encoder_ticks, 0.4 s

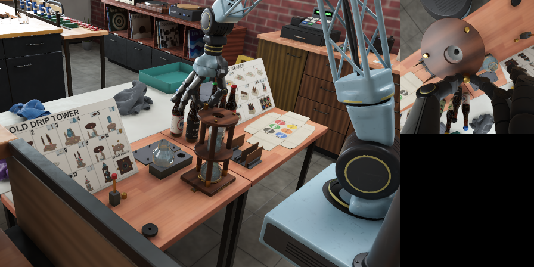R joints -14 20 -26 111 13 51 -79, 640 -76 307, 1 2 -100, 50 87 2, 13, tips 0 -21 175, 30 95 176, 0 15 178, -30 108 170. Torso joints 505. Base. Camera -95 791 772, 58 -67 -46, -72 -69 10
1890,2278,1749,3314,2194,2623,1149,13,0,-21,175,30,95,176,0,15,178,-30,108,170,505,0,0,2048

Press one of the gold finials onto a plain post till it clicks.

1891,2280,1750,3316,2196,2618,1147,0,0,-12,171,30,95,176,0,0,172,-30,108,170,505,0,0,2048
